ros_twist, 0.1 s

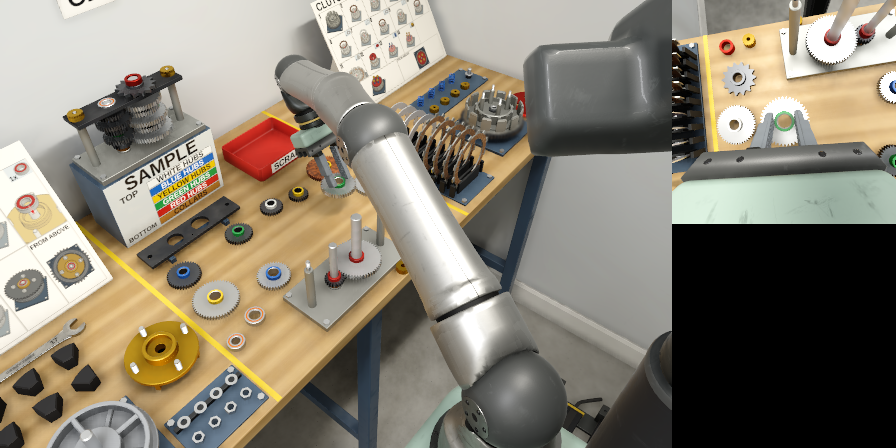R 573 -289 87, -50 3 -87, 7 100 0, 29. Base. Camera -32 361 816, 49 -52 -70, -75 -66 -3

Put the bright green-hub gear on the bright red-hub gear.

twist: {linear: {x: -0.113, y: 0.093, z: 0.168}, angular: {x: 0.04, y: 0.00, z: 0.08}}
gripper: {position: 0.018}
cmd_vel: {linear: {x: 0.000, y: 0.000}, angular: {z: 0.00}}
